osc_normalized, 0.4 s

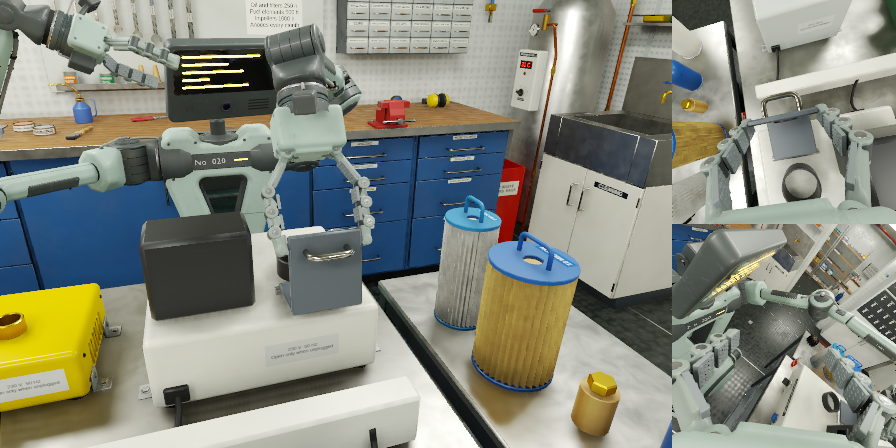R 335 -96 357, -18 89 -41, 87 34 35, 116. L 791 70 208, 52 0 -86, -1 -100 -1, 90. Camera 1268 -69 450, -87 28 -40, 30 95 1

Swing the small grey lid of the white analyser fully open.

[0.000, 0.000, 0.000, 0.000, 0.000, 0.000, -1.00, 0.034, 0.002, -0.021, -0.002, -0.011, 0.002, -0.50]
